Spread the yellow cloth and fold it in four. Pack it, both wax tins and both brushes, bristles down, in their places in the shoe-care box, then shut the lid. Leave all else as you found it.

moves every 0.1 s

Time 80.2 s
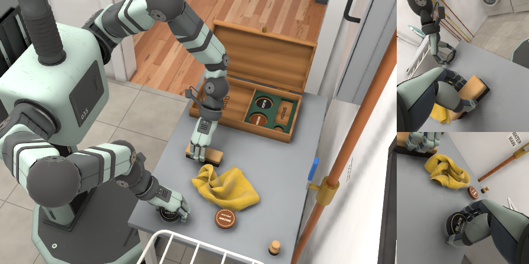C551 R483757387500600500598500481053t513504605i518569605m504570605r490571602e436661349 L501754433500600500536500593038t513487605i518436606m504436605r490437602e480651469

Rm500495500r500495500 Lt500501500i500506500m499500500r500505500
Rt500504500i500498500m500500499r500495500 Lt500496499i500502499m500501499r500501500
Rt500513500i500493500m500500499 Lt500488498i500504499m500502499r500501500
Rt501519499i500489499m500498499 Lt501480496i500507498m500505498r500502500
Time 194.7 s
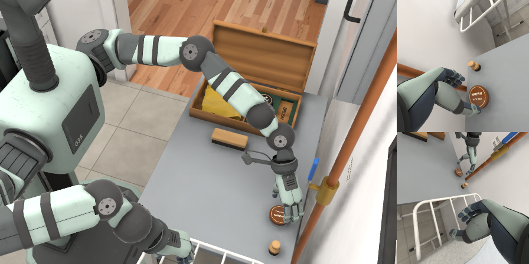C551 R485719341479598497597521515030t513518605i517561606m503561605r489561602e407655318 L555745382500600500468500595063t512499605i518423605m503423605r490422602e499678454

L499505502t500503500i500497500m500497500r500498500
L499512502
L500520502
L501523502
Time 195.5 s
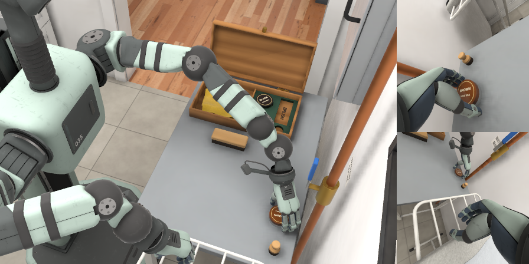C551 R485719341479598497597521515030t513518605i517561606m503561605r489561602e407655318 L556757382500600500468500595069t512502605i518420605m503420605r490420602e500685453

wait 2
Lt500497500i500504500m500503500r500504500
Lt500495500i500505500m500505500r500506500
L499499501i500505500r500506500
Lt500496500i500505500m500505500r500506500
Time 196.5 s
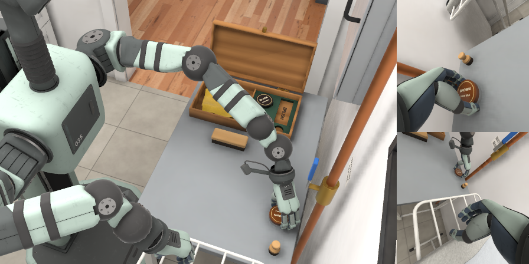C551 R485719341479598497597521515030t513518605i517561606m503561605r489561602e407655318 L556757382500600500468500595053t513495605i518429605m503429605r490432602e500685453

Lt500496500i500502500m500501500r500503500
Lt500488500i500505500m500501500
Lt501481498i500509499m500502499
Lt501481498i500510499m500504499
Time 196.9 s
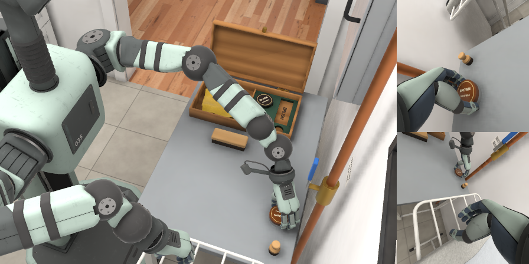C551 R485719341479598497597521515030t513518605i517561606m503561605r489561602e407655318 L556757382500600500468500595051t513493605i518430605m503429605r490434602e500685453

L499497501t501482498i499512499m500507499r500501500
L499492501r500502500
L499484503
L499474507r500502500
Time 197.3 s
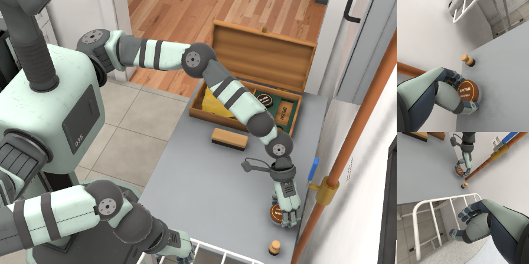C551 R485719341479598497597521515030t513518605i517561606m503561605r489561602e407655318 L556753383500600500468500595050t513493604i517430605m503430605r490435602e500683454

L498469512
L498467518500499500500e500480518
L497472528500498501500
L496480541500497501500
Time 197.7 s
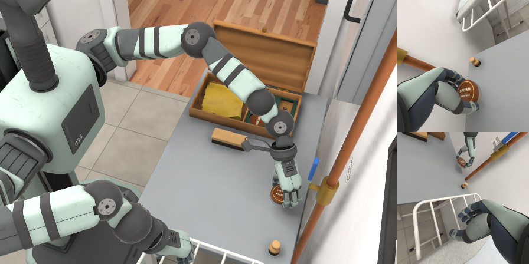C551 R485719341479598497597521515030t513518605i517561606m503561605r489561602e407655318 L555741392500600500466500594050t513493604i517430605m503430605r490435602e500674462

L495489552500495500500
L494495558500494500500
L493498561500494500500
L493499562500493500500
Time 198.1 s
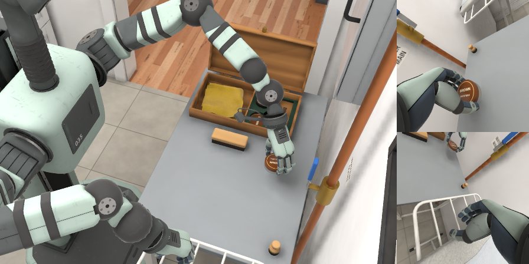C551 R485719341479598497597521515030t513518605i517561606m503561605r489561602e407655318 L553739416500600500458500591050t513493604i517430605m503430605r490435602e498666484

L493499562500493501500
L494498561500494501500e485500549
L494498561500494500500
L494498561500494500500
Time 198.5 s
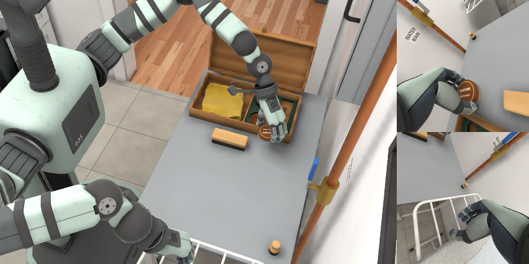C551 R485719341479598497597521515030t513518605i517561606m503561605r489561602e407655318 L551738442500600500449500586050t513493604i517430605m503430605r490435602e492665506

L494499560500494500500
L494501557501494500500
L495505548501495500500
L496512535500496500500t499482498r500502500
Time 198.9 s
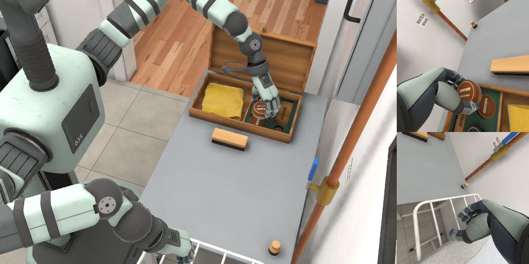C551 R485719341479598497597521515030t513518605i517561606m503561605r489561602e407655318 L549740464500600500443500582050t513493604i517430605m503430605r490435602e482667522

L497515520
L498514508
L499509501
L499504500
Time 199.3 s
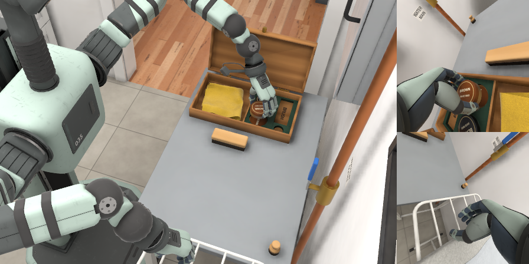C551 R486719341479598497597521515030t513518605i517561606m503561605r489561602e408655318 L549746468500600500442500581050t512493604i517430605m503430605r489435602e481671525

hold
L499499500500499500500
hold
hold
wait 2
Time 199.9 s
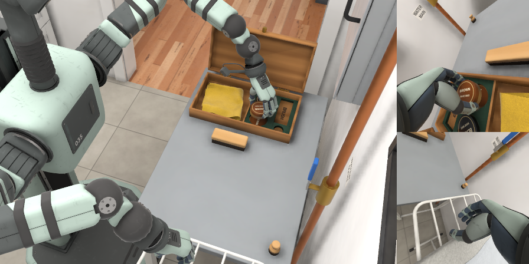C551 R485719341479598497597521515030t513518605i517561606m503561605r489561602e408655318 L549746468500600500441500581050t512493604i517430605m503430605r489435602e481671525

hold
hold
L499499498
hold
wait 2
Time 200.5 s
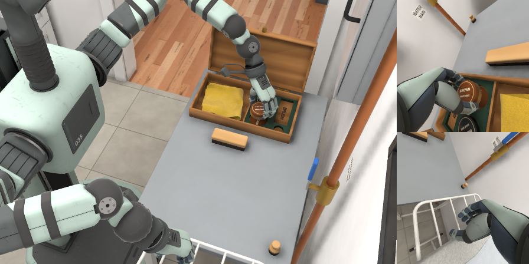C551 R485719341479598497597521515030t513518605i517561606m503561605r489561602e408655318 L549746467500600500441500581050t512493604i517430605m503430605r489435602e482671525

L499503500
L499507499t501482498m501507499r500503499
L500511498
L500513498e506508498
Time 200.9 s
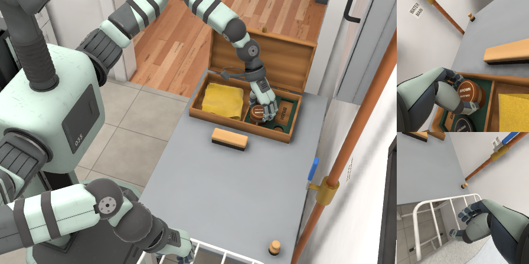C551 R485719341479598497597521515030t513518605i517561606m503561605r489561602e408655318 L549749467500600500441500581050t512493604i517430605m503430605r489436602e483672524

L500513499
L499510500
L499507500
L498505500
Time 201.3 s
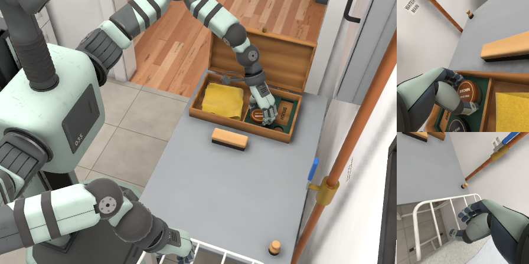C551 R485719341479598497597521515030t513518605i517561606m503561605r489561602e408655318 L549753467500600500441501581050t512494604i517431605m503430605r489436602e484674524

hold
L498502500
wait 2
Lt501486499i500508499m500504499r501501500
L498500499t500495500i500503500m500501500r500501500
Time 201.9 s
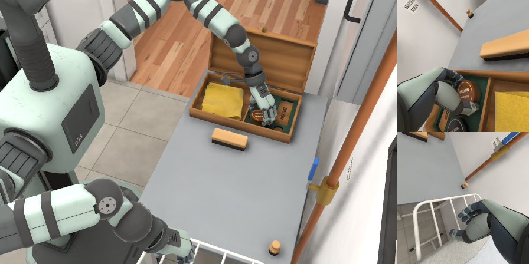C551 R485719341479598497597521515030t513518605i517561606m503561605r489561602e408655318 L549754467500600500441501581050t512494604i518431605m503430605r489436602e484674524

L498499499t500501500i500499500m500499500r500499500
L498498499
L498494500i500499500m500499500r500499500
L499488499t500501500i500498500m500499500r500499500
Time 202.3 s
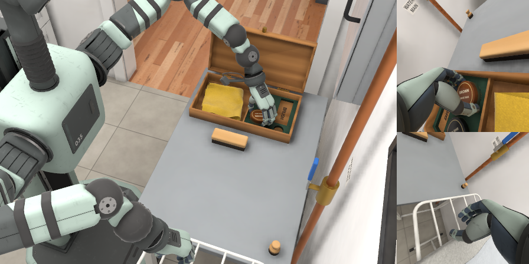C551 R486719341479598497597521515030t513518605i517561606m503561605r489561602e408655318 L549753467500600500441500581054t512496604i518430605m503429605r489435602e484674524

L499480496t500502500i500496500m500497500r500497500
L499475490t500505500i500493500m500493500r500492500
L500476477t500503500r500489500
L500481464501500499500r500490500
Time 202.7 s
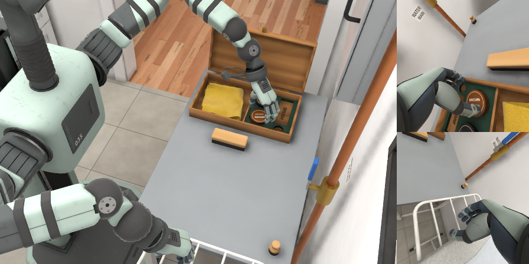C551 R485719341479598497597521515030t513518605i517561606m503561605r489561602e408655318 L549744462500600500441501581063t512499604i518424605m503423605r489428602e484669522

L499489451501500498500t501500500
L499495443r501498500
L499499439500500498500e521495458
L500500438500500497500e520498454
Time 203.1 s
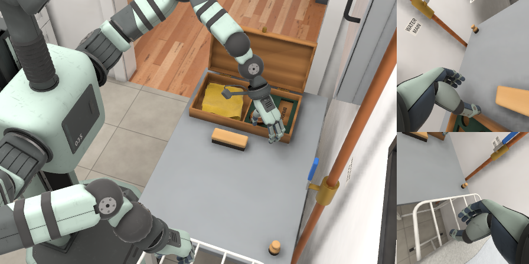C551 R485719341479598497597521515030t513518605i517561606m503561605r489561602e408655318 L549742439502600501441501581064t513499604i518423605m503422605r490422602e491665507

L500500437500500497500m501500500e518499451
L500499437500500497500
L499499437500500497500
L499500438500500497500
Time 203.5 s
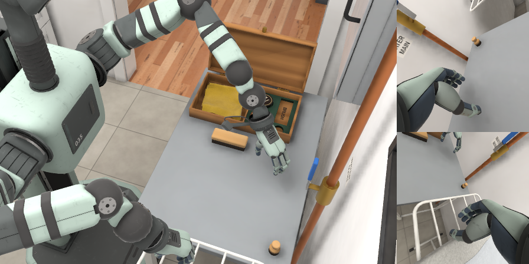C551 R485719341479598497597521515030t513518605i517561606m503561605r489561602e407655318 L549742412506600501441503581064t513499604i518423605m504422605r490422602e497664485

L500500438500500497500
L500500438500500497500
L500499438500500497500
L500499439500500497500
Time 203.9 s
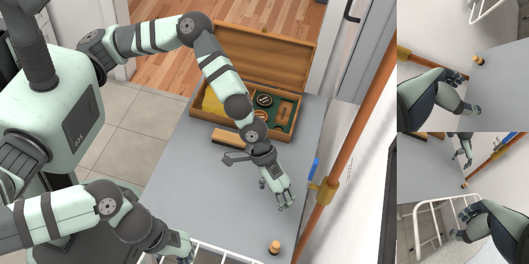C551 R485719341479598497597521515030t513518605i517561606m503561605r489561602e407655318 L550742385509600502441504581064t513499604i518423605m504422605r490422602e497668460

L500499440500500496500
L499499445
L499499459499500498500
L500499474499500498500
